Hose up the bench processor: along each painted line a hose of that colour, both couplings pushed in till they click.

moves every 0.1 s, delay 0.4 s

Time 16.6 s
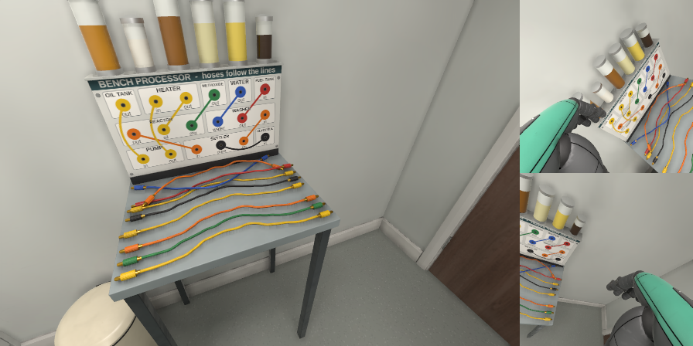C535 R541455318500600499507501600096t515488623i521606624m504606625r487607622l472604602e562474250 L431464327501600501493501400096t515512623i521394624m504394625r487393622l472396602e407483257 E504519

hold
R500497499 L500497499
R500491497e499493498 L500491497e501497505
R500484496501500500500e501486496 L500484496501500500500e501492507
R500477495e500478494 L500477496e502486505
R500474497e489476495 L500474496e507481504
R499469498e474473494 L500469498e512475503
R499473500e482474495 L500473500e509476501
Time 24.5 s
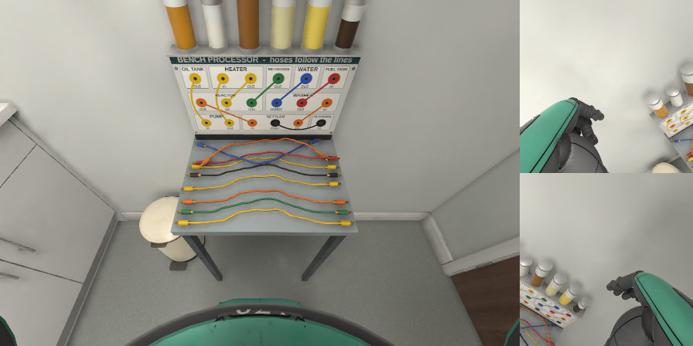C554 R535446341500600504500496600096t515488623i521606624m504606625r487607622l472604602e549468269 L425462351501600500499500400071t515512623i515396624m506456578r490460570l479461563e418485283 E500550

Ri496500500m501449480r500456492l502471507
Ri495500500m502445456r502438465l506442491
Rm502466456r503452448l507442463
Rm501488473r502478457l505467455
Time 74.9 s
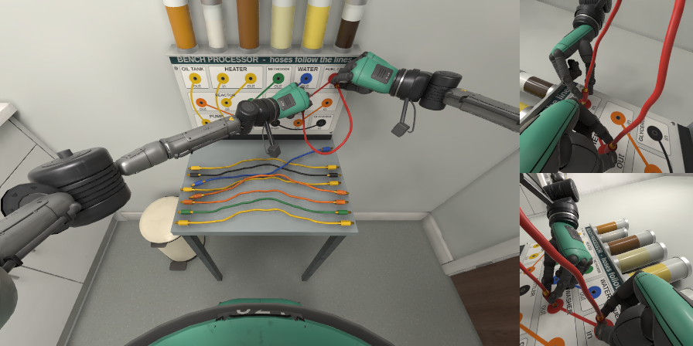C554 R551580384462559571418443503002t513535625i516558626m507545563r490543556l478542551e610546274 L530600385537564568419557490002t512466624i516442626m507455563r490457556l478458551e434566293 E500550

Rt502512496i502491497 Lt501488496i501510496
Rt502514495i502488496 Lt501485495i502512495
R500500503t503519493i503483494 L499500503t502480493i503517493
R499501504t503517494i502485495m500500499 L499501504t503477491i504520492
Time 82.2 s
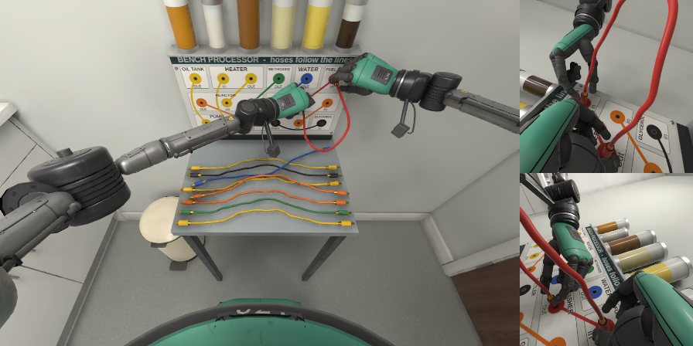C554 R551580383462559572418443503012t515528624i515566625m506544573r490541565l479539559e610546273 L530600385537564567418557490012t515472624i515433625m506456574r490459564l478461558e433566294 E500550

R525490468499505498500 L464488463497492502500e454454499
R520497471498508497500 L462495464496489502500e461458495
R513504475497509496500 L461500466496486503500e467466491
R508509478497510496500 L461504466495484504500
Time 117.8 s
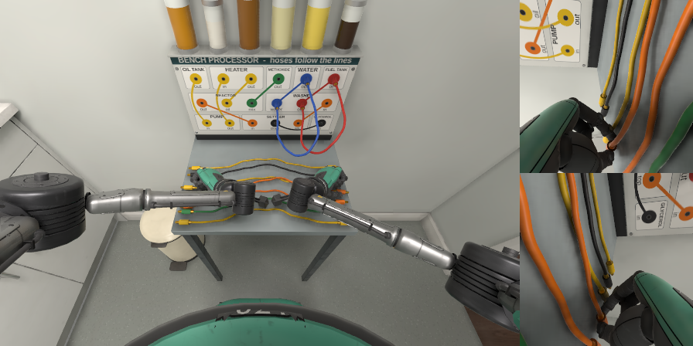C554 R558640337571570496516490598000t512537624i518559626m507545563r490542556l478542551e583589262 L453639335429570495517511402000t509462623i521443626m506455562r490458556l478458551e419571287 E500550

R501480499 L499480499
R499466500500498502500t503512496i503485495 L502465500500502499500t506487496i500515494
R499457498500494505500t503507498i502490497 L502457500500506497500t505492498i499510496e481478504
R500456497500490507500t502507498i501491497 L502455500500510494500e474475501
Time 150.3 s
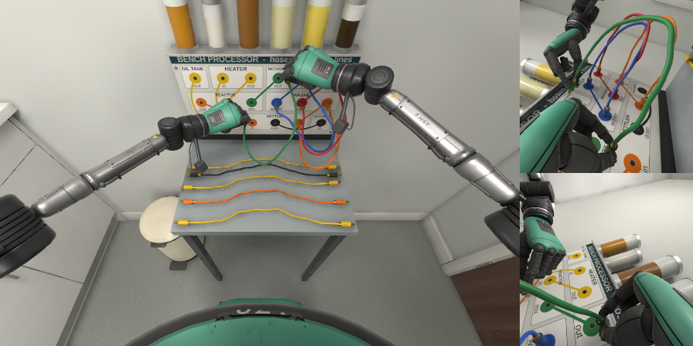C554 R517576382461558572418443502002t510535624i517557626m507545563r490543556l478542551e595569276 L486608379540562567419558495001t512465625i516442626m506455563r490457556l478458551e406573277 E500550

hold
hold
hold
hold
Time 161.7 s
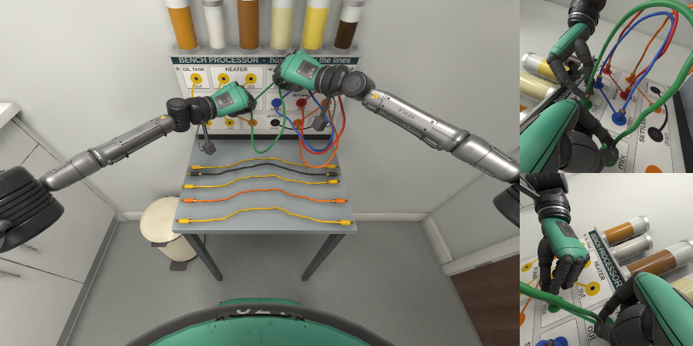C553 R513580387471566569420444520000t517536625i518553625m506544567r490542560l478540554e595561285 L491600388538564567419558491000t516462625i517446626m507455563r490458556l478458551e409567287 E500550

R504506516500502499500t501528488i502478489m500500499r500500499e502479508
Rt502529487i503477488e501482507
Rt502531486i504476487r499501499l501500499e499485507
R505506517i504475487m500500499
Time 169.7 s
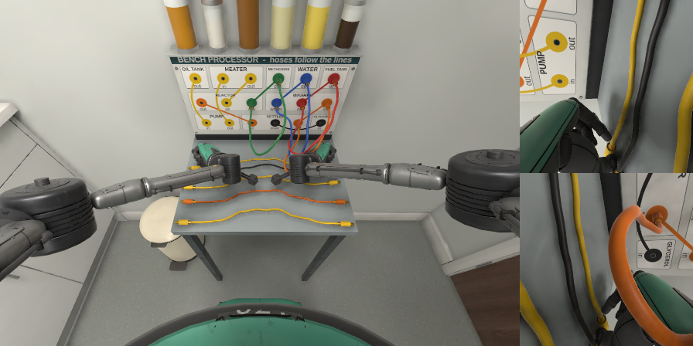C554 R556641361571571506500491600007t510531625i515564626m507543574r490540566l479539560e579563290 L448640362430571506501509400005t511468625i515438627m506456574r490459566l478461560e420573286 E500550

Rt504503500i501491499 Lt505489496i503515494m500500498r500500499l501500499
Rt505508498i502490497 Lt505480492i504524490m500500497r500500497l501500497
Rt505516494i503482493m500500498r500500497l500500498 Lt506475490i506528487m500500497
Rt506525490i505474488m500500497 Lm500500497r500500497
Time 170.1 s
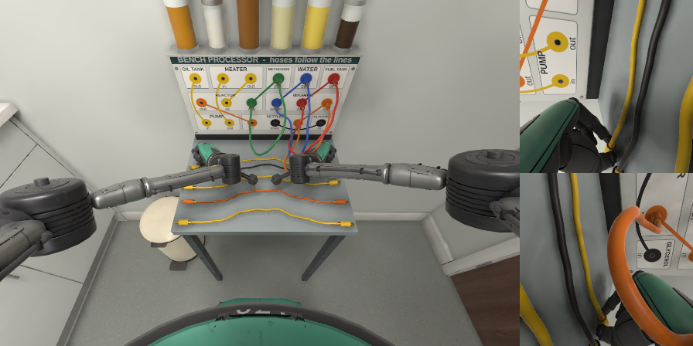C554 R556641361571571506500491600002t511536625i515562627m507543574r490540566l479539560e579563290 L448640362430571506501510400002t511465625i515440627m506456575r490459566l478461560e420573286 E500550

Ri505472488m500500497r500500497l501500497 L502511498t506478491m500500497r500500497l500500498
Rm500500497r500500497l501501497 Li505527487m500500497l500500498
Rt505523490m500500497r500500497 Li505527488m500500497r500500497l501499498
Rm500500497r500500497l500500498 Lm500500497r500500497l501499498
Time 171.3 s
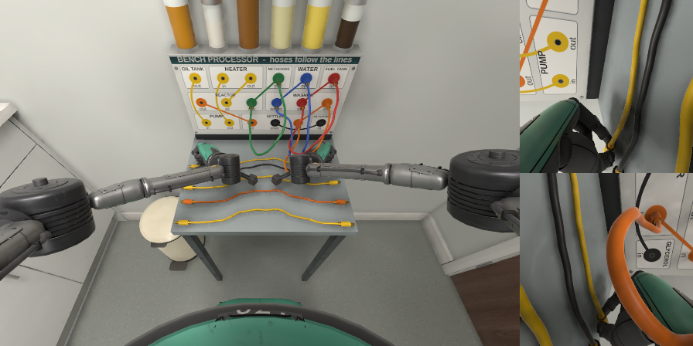C554 R556638361571571506500491600000t510539624i524557626m507544564r490541557l478541552e580563289 L448638361430571506501509400000t509463624i519443626m506456564r490459557l479459552e419573285 E500550

R500482454501495501500t513519494i503482493r499501499 L501483455501506498500t506489497i501512496e468493486
R500486448501494501500 L501487449501507498500t505486496i502514495
R499486446502492502500e529491481 L500487448501508497500t504484495i502516494
R498484450502490503500t504520493i503483493r500501500e529489481 L500484451501510496500t504483494i503518493
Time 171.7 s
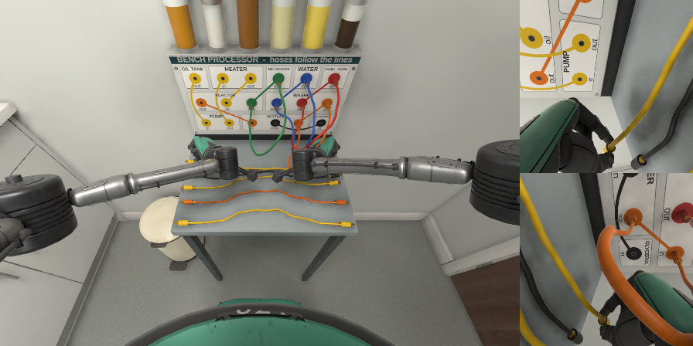C554 R555629354570571509497490599000t509536624i516558626m507545563r490541556l478542551e588557288 L448628354431572508498509400001t509465624i517443626m506455563r490458556l478458551e411569283 E500550

R497478461503487504500 L500478462502513495500t504482494i502519493
R495474473504485504500t501521493i504481493 L500475474502515495500i503519492
R493470486505483504500 L500472487502517495500
R490469494505482504500 L501473495502518494500t505484495
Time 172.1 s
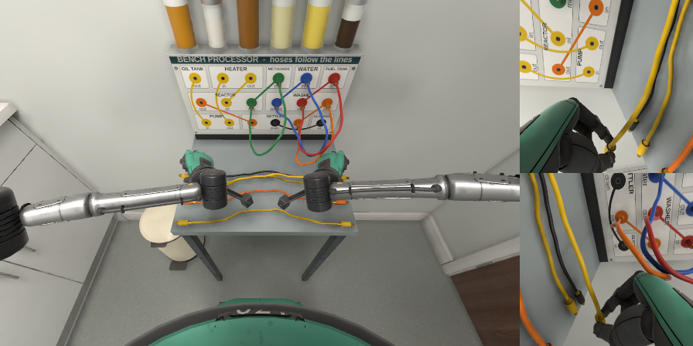C554 R554624334566573519486487598001t516535625i516558626m507545563r490542556l478542551e600554281 L449622335436574518487512402001t509465624i517443626m506455563r490457556l478458551e398567276 E500550

R487468501504482505500 L502475501502518494500t506489497i499510496
R483468505504482505500t506518493i498481492 L504479505503518494500t507492499i497506498
R478468510505482505500t508518494e511482490 L505484510503518494500t508491498i498507497
R474467513505482505500t509518494 L506488514503518495500i499510497
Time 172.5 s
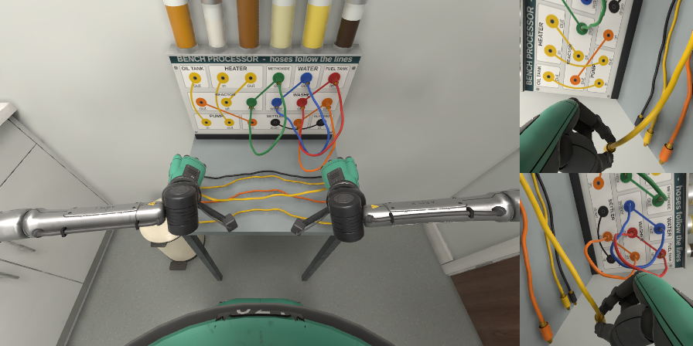C554 R551612327555575538465480591000t512537625i521558627m507545563r490543556l478542551e610547272 L450612328447578534466517408000t507463623i520445626m506455563r490457556l478458551e386558267 E500550

R470467516505482505500t510519493 L507492517503517495500t506488497i501513496
R468467518505482505500 L508495518503517494500t505486496i502515495
R467468519505482505500t505520493 L508496519504518494500t505485495i503517493
R467469520504482505500 L508496519504518495500t505482494i502518493
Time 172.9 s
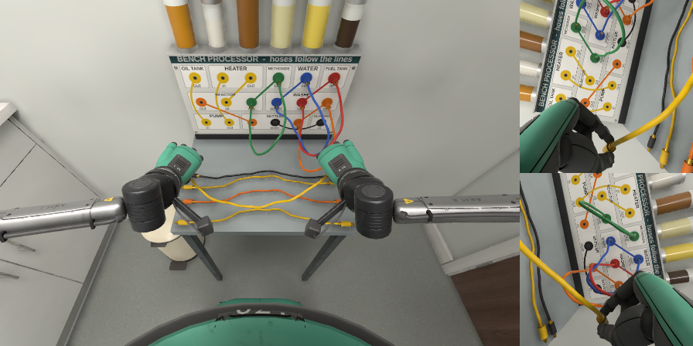C554 R541599331538575554445471578000t512536625i516558626m507545563r490543556l478542551e615540268 L452604332464580548445524420001t509464624i517442626m506455563r490457556l478458551e378550260 E500550

R467471521504481506500 L508497520504518495500t505481494e498492499
R467473523505481506500 L509498522504518494500t506482494
R468478525505482506500t502520493 L509499525505519494500
R468483526505482505500e489494516 L510501526505519494500i503518492
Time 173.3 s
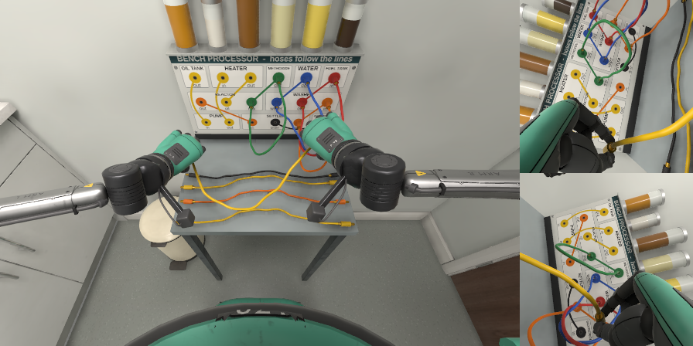C554 R528586339518573566430463561001t516536625i516558626m507545563r490543556l478542551e615536269 L456602340482579559430531436000t508465624i518444626m506455563r490457556l478458551e376547257 E500550

R469488528505482505500 L510503528506518494500
R469491531505482505500 L511505529506518493500
R471496533505483506500 L511506530506517492500
R474499536505483505500t501520492 L509507531506516492500
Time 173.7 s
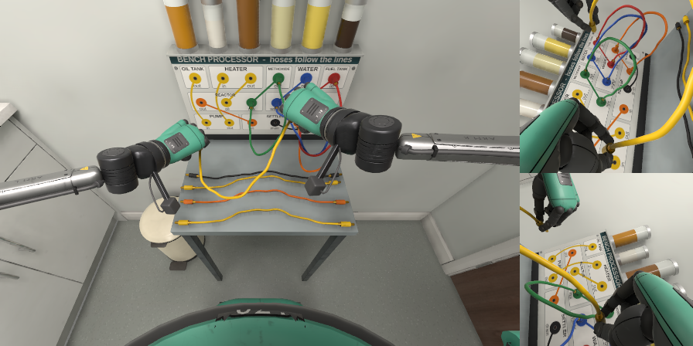C554 R514577349495569573420454538001t515536625i516558626m507545563r490543556l478542551e612534274 L461602350504575566419540458000t507464624i516444626m506455563r490457556l478458551e377547259 E500550

R481504540504485505500 L506508532506514493500
R488507542503488504500 L503508532506512494500i503516494
R496510537501493503500 L502507529504508496500
R500509528 L501506522
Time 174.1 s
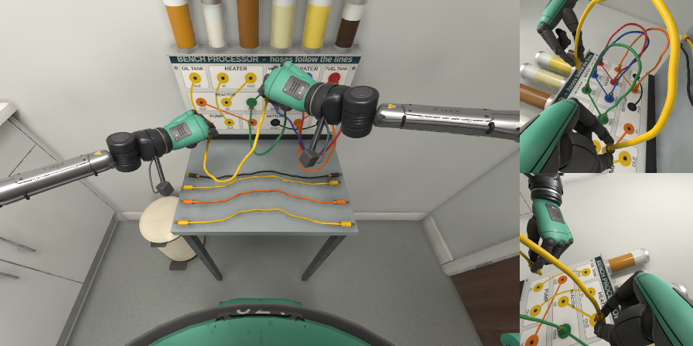C554 R500574364471562573417446512001t514536625i516558626m507545563r490543556l478542551e605538281 L466604364529567568416552484000t506465624i516445625m506455563r490457556l478458551e383559263 E500550

R501505515 L501502512501501499500t507485495i501513495
Lt507491498i501508497
Li501508497
R500499499 Lr500500501
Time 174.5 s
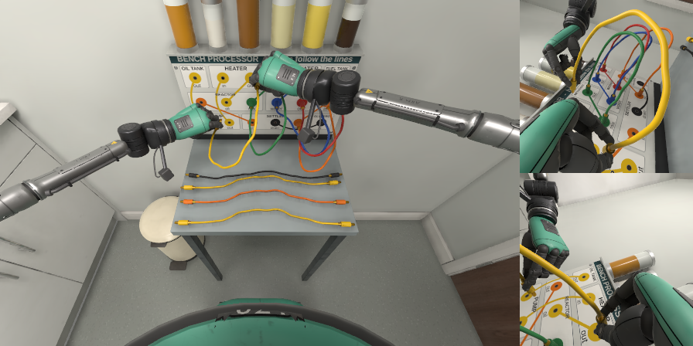C554 R498576376462560571418443504001t512536624i516558626m507545563r490543556l478542551e596548286 L467607374539563567418557494000t506464623i517444626m506455563r490457556l478458551e393567269 E500550

Ll500500501
Lm500500501
hold
hold
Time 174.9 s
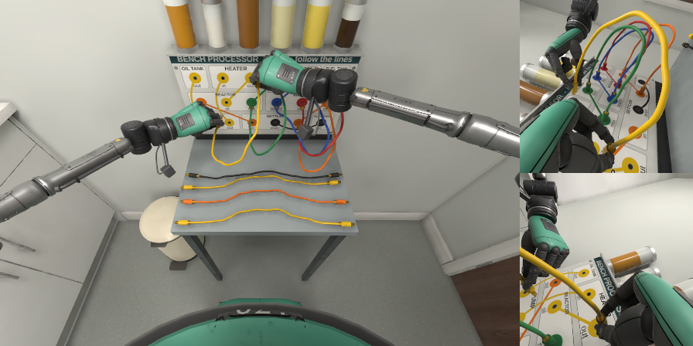C554 R498577378462559571418443504000t512536624i516558626m507545563r490543556l478542551e595549287 L467607375539562568418557495001t509466624i517443626m506455563r490457556l478458551e394568270 E500550

hold
hold
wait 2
R495503503t506520493 L505492506498497500500
R491506507501501500500 L509485513497495500500
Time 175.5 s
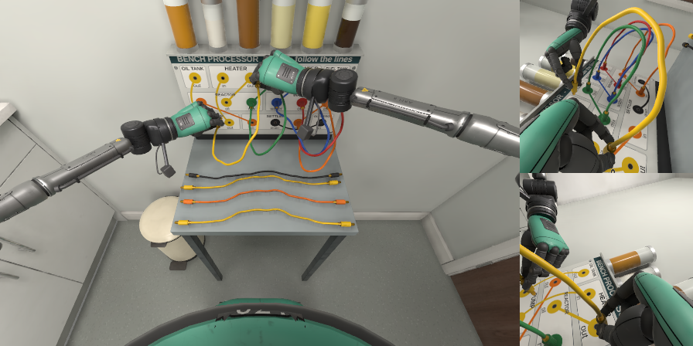C554 R498577378462559571418443504000t511536624i516558626m507545563r490543556l478542551e595549286 L467607375539562568418557495001t509466624i517443626m506455564r490457557l478458552e394568270 E500550

R489508508 L511482517496493500500t504488497
R491507508501502500500 L510486516495493501500t504489497
R494505507 L508489513495493501500
R496503506501502500500 L505492511496494500500
L502496506
hold
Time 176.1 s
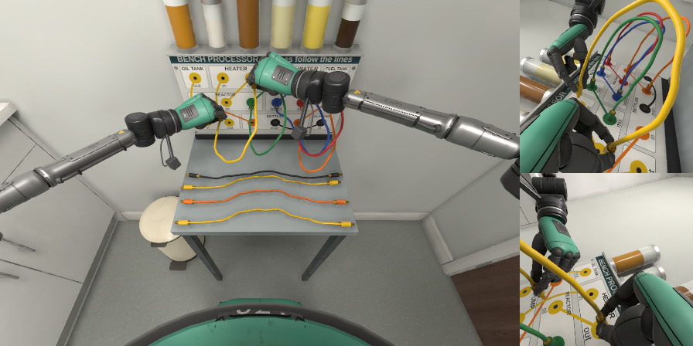C554 R495579380463559572418443504001t512536625i516558626m507545563r490543556l478542551e591552288 L470602380535565567419557486001t509465624i517443626m506455564r490457557l478458552e395563275 E500550

hold
hold
hold
R500499501 L500500500499498501500
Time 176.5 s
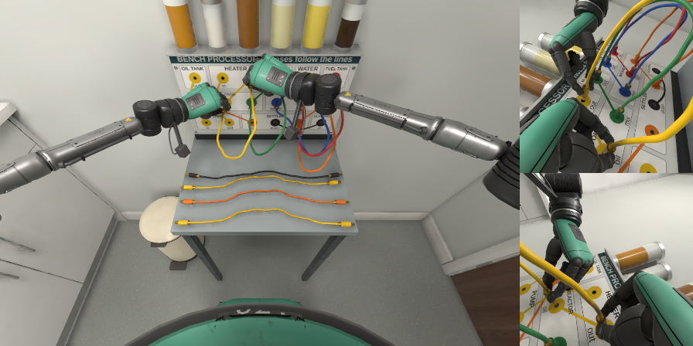C554 R493580382464558573418443505001t512536625i516558626m507545563r490543556l478542551e589553289 L472600384530569566420556479001t509465624i517443626m506455564r490457557l478458552e396560278 E500550

R500499501501501500500 L501500501499496501500
R500499502 L501499502499496500500
R500500503 L501499503
R500500505 L500499505
R499500505 L500500505
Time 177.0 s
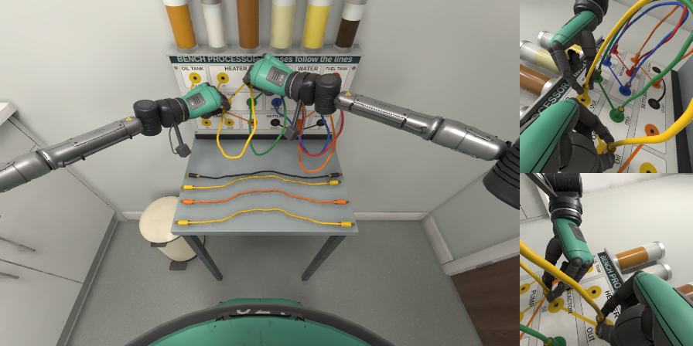C554 R493580383465558574418443505001t512536625i516558626m507545563r490543556l478542551e589553289 L472600384528569567420555476001t509465624i517443626m506455564r490457557l478458552e395559279 E500550

hold
hold
Lt505488497i501510497
Lt504490497i500508497
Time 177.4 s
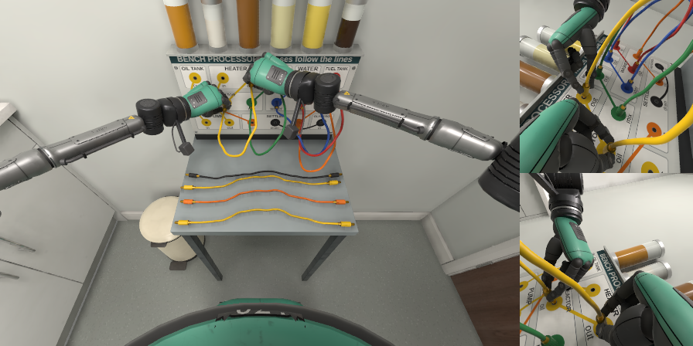C554 R493580384465557574418443505001t512536625i516558626m507545563r490543556l478542551e588554290 L472600385527570567421555475001t509465624i517443626m506455564r490457557l478458552e396559280 E500550

L500500501t505488497i501510497m500500499
Lt505486496i501511496
R500500502t504523492i504479491 L500500502t505482494i502515495
R500500503t504525490i504477489 L500500503t505478492i502518493
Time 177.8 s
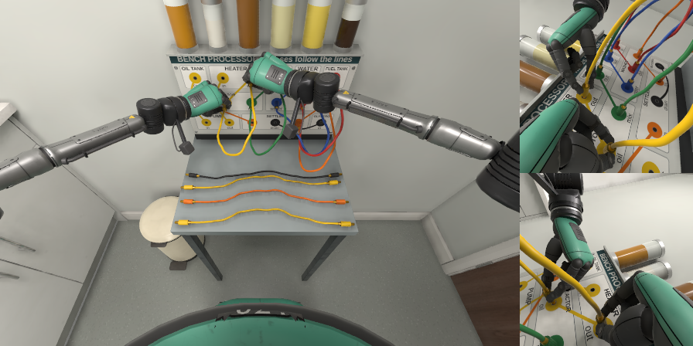C554 R493580385465557574418443505001t513536625i516558626m507545563r490543556l478542551e588554290 L472600386527569567421555475001t509466624i517443626m506455564r490457557l478458552e396559280 E500550

R500501505t504526490i504476490 L500501505t506475490i503521491r499500499l500500499
R500501507i503477490 L500501508t506474490i503522490
R500502509t505526490i501478490 L499501510t507476491
R501502511 L498501511i503521491
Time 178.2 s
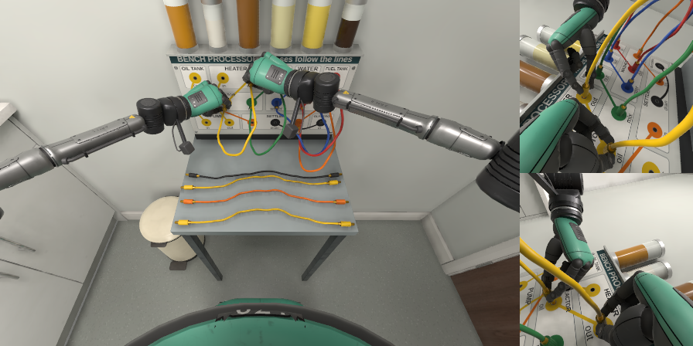C554 R493580385465557574418443506000t512535625i519557626m507545563r490543556l478542551e587554290 L472600386527569567421555475001t508465624i516444626m506455563r490457557l478458552e397559280 E500550

R502502512 L500502510i501519491
L500502510
R501502509 L500501508
R499502504 L500501504
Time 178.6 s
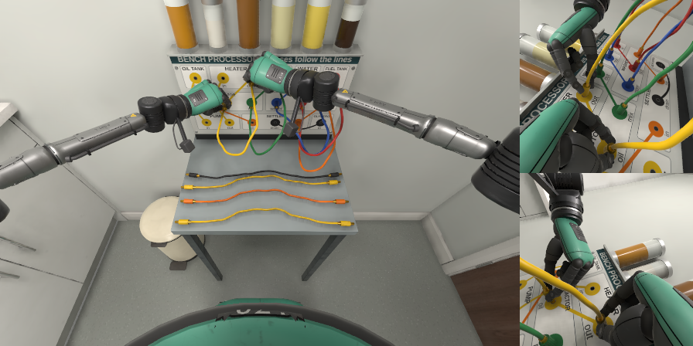C554 R493580387465557574418443505000t513535625i517557626m507545563r490543556l478542551e586555291 L472600388527570566421555475000t509465624i519446626m506455563r489457556l478458551e398559282 E500550

R498501499 L501501500
R499501499 L501501499
hold
R499500500
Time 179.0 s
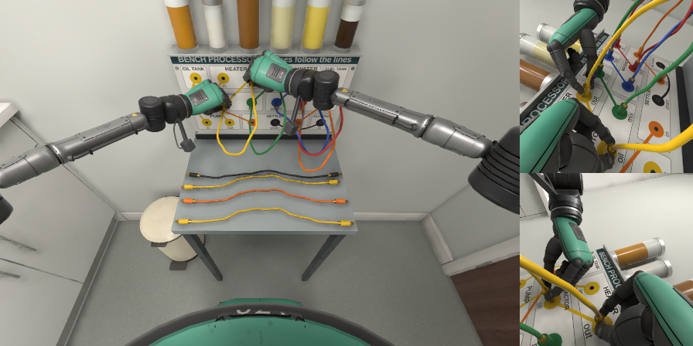C554 R493580387465557574418443505001t513535625i518557626m507545563r490543556l478542551e586555292 L472600388527569567421555475000t508466624i518446625m506455563r489457556l478458551e398559282 E500550

hold
hold
L500500500
hold
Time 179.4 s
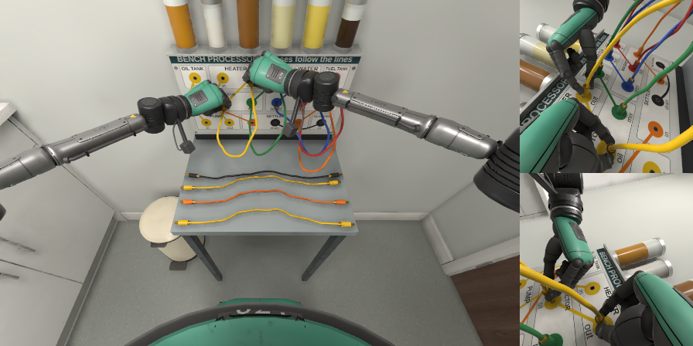C554 R493580386465557574418443506000t513535625i517557626m507545563r490543556l478542551e587554290 L472600387527570567421555474000t507465624i518446625m506455563r489457556l478458551e397559280 E500550

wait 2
Rt506526489
Rt503515495i501488495 Lt504486496i501511496
Rt500501500i500499500 Lt500499500i500501500
Rt500499500i500501500 Lt500501500i500499500
Rt500499500i500501500 Lt500502500i500499500
Rt500499500i500502500 L500500501t501502500i500498500
Rt500498500i500502500 Lt501502500i500498500
Rt501494499i499506499m500499504r500498502l500499501 Lt504505500i499492499m500500502r500501502l500501501
Rt503495499m500499506r500498506l501498505 Lt506504500m500501506r500502506l501502505
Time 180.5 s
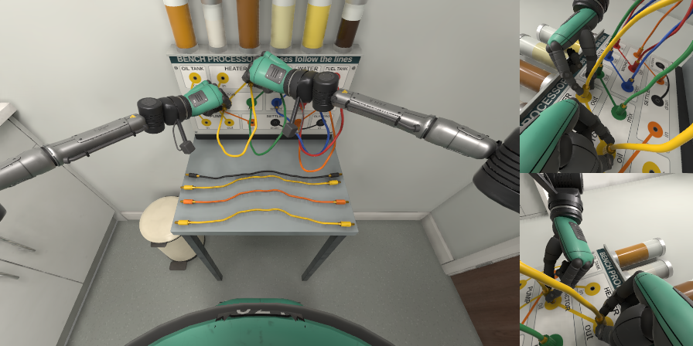C554 R493580386465557574418443505004t512533625i517559626m507545563r490543556l478542551e587554290 L472600386527569567421555475003t506467624i517444626m506455563r489457556l478458551e397559280 E500550

Rt502498500i498504500m500500506r500500505l500499504 Lt506502501m500501504r500501504l501501504
Rt502501500i499501500m499500506r500500503l501498504 Lt504499500i498498500m500501507r500501506l501502504
R501500498m499500505r500500502l501498503 L500500498m500499504r500501505l501501504
R501500494m500499504r500500502l501499503 L499500496t502499500m500499504r501502503l501501504
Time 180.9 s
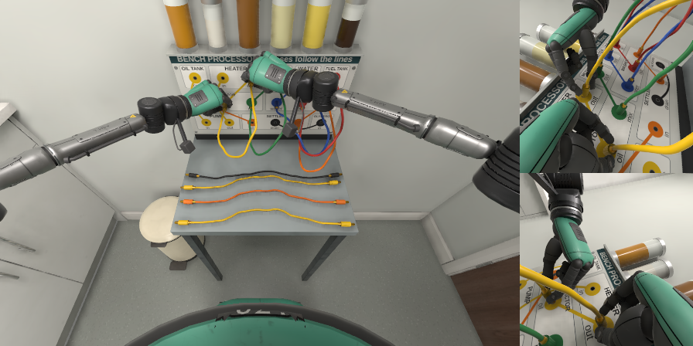C554 R493580386465557574418443505009t512529625i517562625m507544565r490541557l478541551e587554290 L472600387527569567421555475008t509471624i517439625m506455564r489457557l477459551e397559280 E500550

R500501491m500500502r500500502 L499500494m500500502r500500502
R500501490m500500502r500500502 L498499493m500500502r500500502
R500501492r500500502l500500501 L499499494l500500501
R500500495l500500501 Lm500500502r500500501
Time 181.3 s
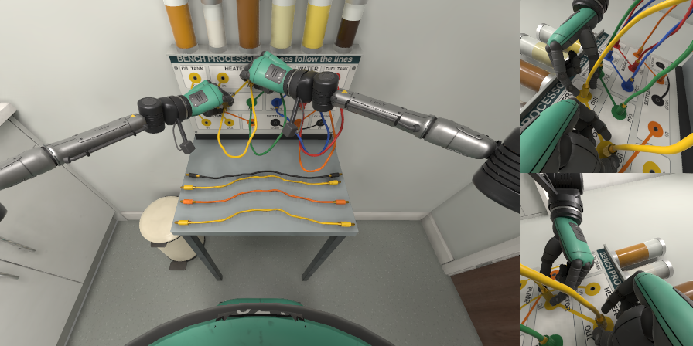C554 R493581385465557574418443506010t515529625i516565625m506543573r490541563l479538557e587554290 L472600386527570567421555475011t514471624i515435625m506455571r490460564l479461558e397559280 E500550

Rr500499501l500500501 L500500499
Rr500499501 Lm500501501
hold
Rt500503500i499499500 Lt500498500i500501500
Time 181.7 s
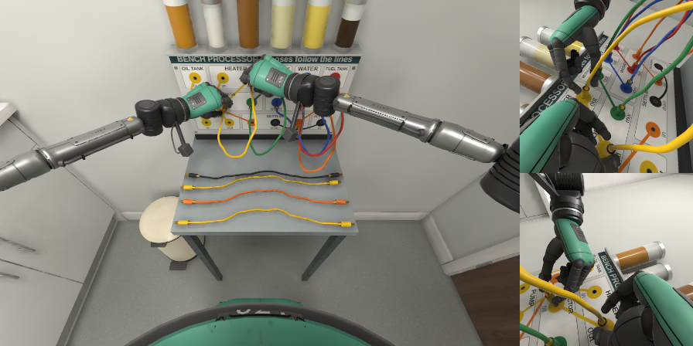C554 R493581382465557574418443505010t515529624i516565625m506543574r490541565l479539559e589554289 L472600384527569567421555475010t515471624i515435625m506456573r490460566l479461559e395559279 E500550

R501499500t500505500i500496500 L499500498t500495500i500504500
R502500500t500505500 L497500496
Rt500505500i500496500 Lt500496500i500504500
Rt500505500i500496500 L499500498t500496500i501504500
Rt500505500i500496500 Lt500496500i501504500
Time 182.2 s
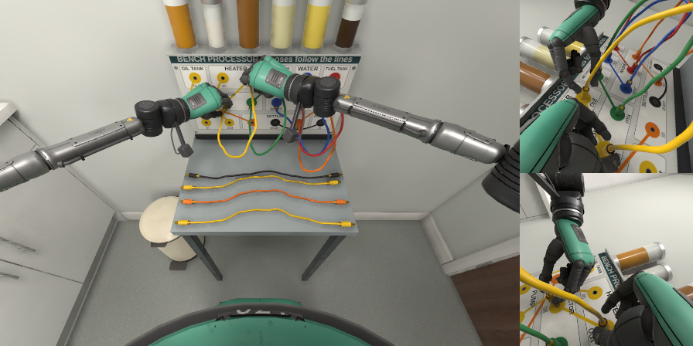C554 R493581382465557574418443505007t515531625i515564625m506543574r490540566l479539559e589554289 L471600384527569567421555475007t515469624i515436625m506457574r490460566l478461560e395559278 E500550

Rt500505500i501495500 Lt500496500i501504500
Rt500505500i500497500 Lt500496500i500504500
Rt501512496i502489496m500500499r500500499 Lt500495500i500505500
R499499501t503526489i505475489m500500497r500500497l501501498 L502499501t500494500i500505500
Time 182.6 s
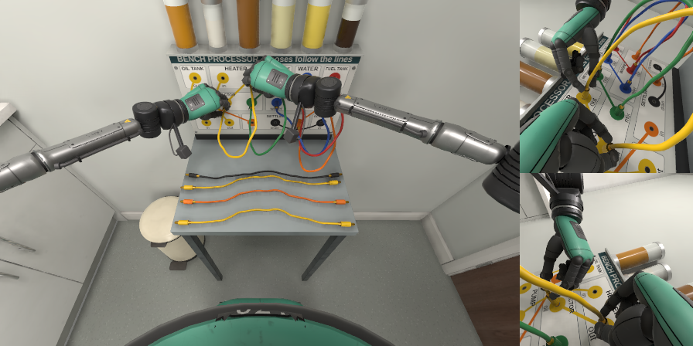C554 R494581382465557574418443505000t515537625i516559625m506543575r490540566l479539559e590554288 L471600383527569567421555475000t515464624i516441625m506457574r490460566l478461560e394559277 E500550

R499498502t504535481i507466481 L503498503t500493499i500501499
Rt504534482i507466482m500500497r500500497l501500497 L502498505t500490497i501508497
R500500502m500500497r500500497l500500498 L500499509t500488496i502510497m500500499r500500498l500500499
R501501504m500500497l500500498 L498500514t500488496i502512497m500500497r500500497l500499498
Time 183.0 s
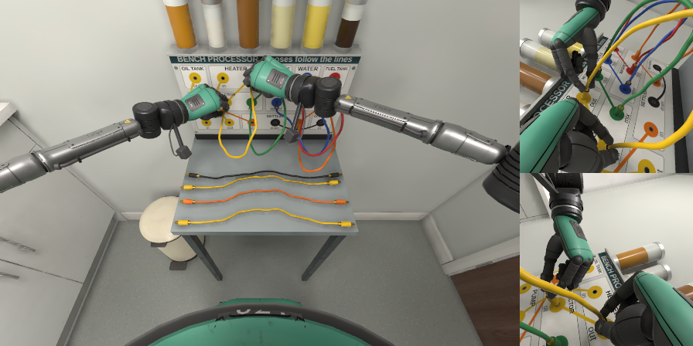C554 R493581382465557574418443505000t516540625i516557626m506543573r490540564l479539558e589554289 L471600383527570567421555475000t515463626i516444626m506457574r490460566l478461560e394559278 E500550

R502502508m500500497r500500497l500500498 L496500519t500486495i502512496
R503503512m500500497l501501498 L495501521t499484495i501512496m500500497r500500498l501499498
R503504516m500500497r500501497l501501498 L494501521t499482494i501512496m500500498r500499498l501500498
R504504520m500500497l500501498 L493502520t499480493i501512495m500500498
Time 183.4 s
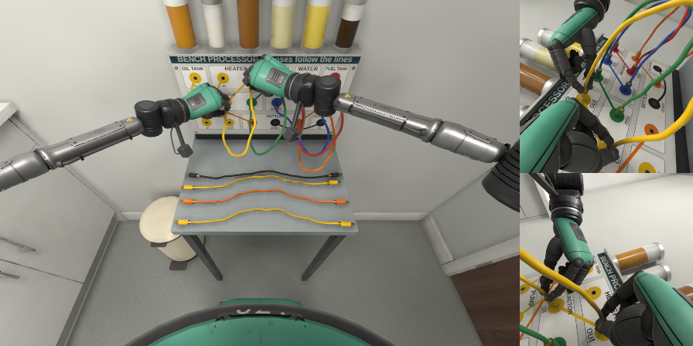C554 R493580383465557574418443505000t516540625i516557626m506544570r490540561l479539556e589554290 L472600384528570566421555475000t517464626i517446626m506457573r490460565l478461559e395559280 E500550

R504505522m500500497r500501498l500500498 Lt500478493i502513495r500499498l500500498
R505505522m500500497l500501498
Rm500501498r500501499 Lt501476492i503515494m500500499
Lt500475491i502516493m500499498r500500499
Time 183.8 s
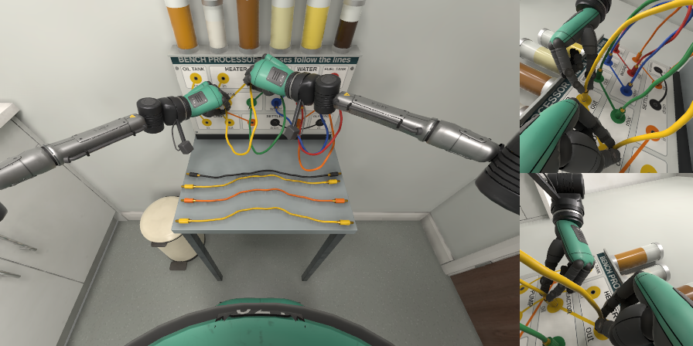C553 R494580386464557574418443504000t516540625i516557626m506544566r490541558l479541553e587555292 L472599388528569566421556476000t516465626i517448625m506457569r490459562l479460556e397559283 E500550

R505504518 Lt500474491i502518492
Rr499501499 Lt499473490i501519491r500500499l500499499
Lt501472489i504520491m500500499
Lt501471488i504521490r500500499
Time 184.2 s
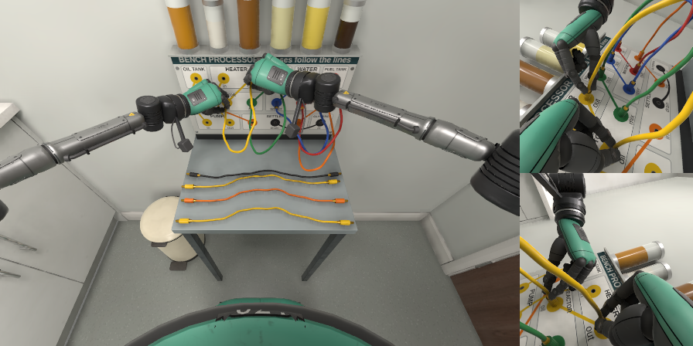C553 R494581387463557573418443504000t516540625i517557626m506545563r490542557l479541551e587555293 L472599388529569566421556476000t518465626i519448626m506456568r490459561l478460555e398559283 E500550

R505504517i506467482r500501500l499500500 L496506515t501471488
R502502510t502524489i504476488m500500502r500500502l500499501 L497505509t500479492i502513494m500500501r500500501l501501501
R499501502t500505496i501493496m500498504r500499503l501499503 L499504503t499494497i499499498m500501505r500500503l500500502
R499501501t499491500i499506500m500499509r500498507l501498507 L500504502t498505499i498490500m500501507r500500504l501502504
